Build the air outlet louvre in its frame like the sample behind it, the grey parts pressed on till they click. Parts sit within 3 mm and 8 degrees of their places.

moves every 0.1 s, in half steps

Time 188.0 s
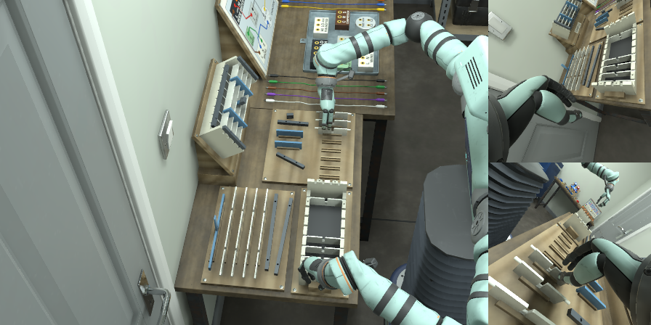C550 R545869597497598480487480403014t512526605i518553606m503553605e617813640 L524833438500600500567500426017t513476605i518446605m504445605e598801380

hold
R503506499t500506500i500494500m501495500
R503514499500502500500
R503514499t500506500i500494500m500495500
R503512499t500506500i500493500m500494500
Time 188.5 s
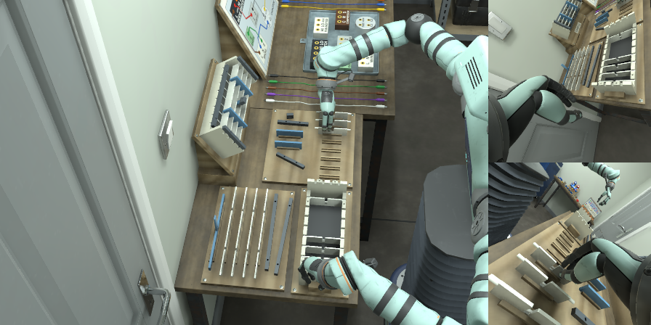C550 R545872597497598480486480403004t512531605i518548606m504549605e617815640 L524833438500600500567500426017t513476605i518446605m504445605e598801380

R500506500t500506500i500494500m500495500
Rt500502500m500494500
R503498499t502517493i498488495m500495497
Rt505532481i497478488m501490493
Rt508543468i497471481m501486490
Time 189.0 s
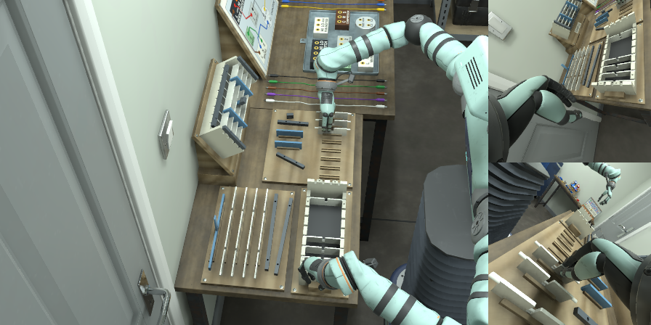C550 R545873597497598480486480403000t512534605i518544606m504545605e616815639 L524833438500600500567500426017t513476605i518446605m504445605e598801380

Rt507541470
Ri497470481m500485491
R503494499m500484491
R503474499
R501450498
